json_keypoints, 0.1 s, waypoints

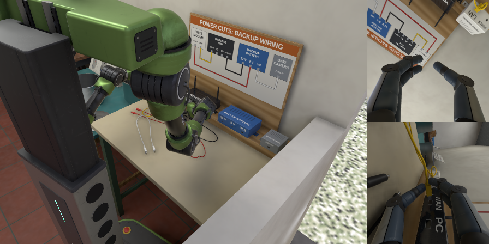R 639 99 60, 31 94 -12, 6 11 99, 6, tips 0 -12 145, 12 9 147, -12 13 147. L 531 202 282, 93 -35 -7, 26 81 -52, 21, tips 0 20 146, 12 -19 147, -12 -19 147. Base. Camera -378 -583 865, 67 43 -61, 55 -83 2
{"right": {"points": [601.4, -14.5, 74.1, 637.7, 97.3, 46.9, 639.4, 100.0, 72.3], "thumb": [0.0, -12.0, 144.8], "index": [11.5, 8.8, 146.9], "middle": [-11.5, 12.7, 146.6]}, "left": {"points": [419.5, 244.7, 291.0, 536.9, 219.2, 271.2, 526.0, 185.7, 292.9], "thumb": [0.0, 19.9, 145.6], "index": [11.5, -18.6, 146.8], "middle": [-11.5, -18.6, 146.8]}, "base": [0.0, 0.0, 0.000]}

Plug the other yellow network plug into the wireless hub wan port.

{"right": {"points": [605.7, -15.4, 72.3, 642.2, 97.0, 49.0, 643.5, 98.9, 68.8], "thumb": [0.0, -1.8, 140.8], "index": [11.5, -1.2, 142.9], "middle": [-11.5, 2.7, 142.6]}, "left": {"points": [420.1, 244.8, 290.7, 537.6, 219.4, 270.9, 526.6, 185.8, 292.6], "thumb": [0.0, 20.1, 145.6], "index": [11.5, -18.7, 147.1], "middle": [-11.5, -18.7, 147.1]}, "base": [-0.1, 0.2, 0.000]}
